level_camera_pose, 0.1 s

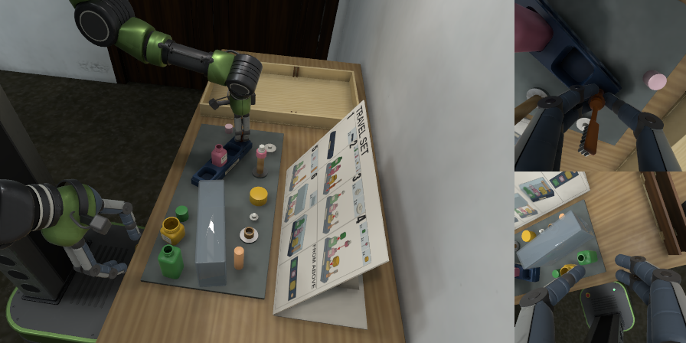R -197 508 303, 42 90 6, -33 22 -92, 40, tips 0 -29 146, 12 28 147, -12 28 146. L -18 657 785, 2 100 -7, -18 7 98, 5, tips 0 11 145, 12 -11 146, -12 -12 146. Base. Camera 713, 3 72 70, 100 -5 0
R451627326542590506467522408040t500500500i500500500m500500500 L495664446502600493482507598005t500500500i500500500m500500500 B500500500

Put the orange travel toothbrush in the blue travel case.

R451627326542590506467522408039m500499500 Lt500501500i500499500m500499500
